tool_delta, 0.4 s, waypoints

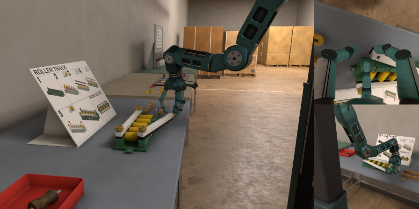R 70 290 1096, -9 97 -22, -36 -24 -90, 38, tips 0 -27 153, 24 14 153, -24 14 152. Base. Camera 349, 0 23 97, 100 0 0

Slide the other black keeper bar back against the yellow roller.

R501506523501499500499t500500500i500500500m500500500 B500500500
